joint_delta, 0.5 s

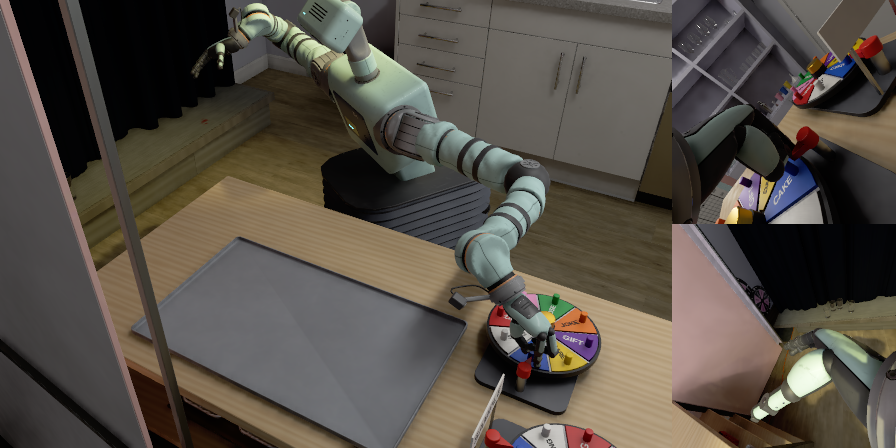R joints 5 90 55 140 -128 90 -67, 470 -286 211, 61 68 -42, 58 -74 -34, 81, tips 13 -10 103, 18 89 104, 3 90 105. L joints -44 78 64 80 66 -95 107, 233 847 65, -9 31 -95, 24 -91 -33, 0, tips 18 -37 68, 15 -40 104, 5 -36 63. Torso joints 91. Base. Camera 824 1358 881, -33 -74 -59, -91 42 -2

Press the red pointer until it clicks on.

L497493509522506479513500t500500500i499499500m500500500 B500500500
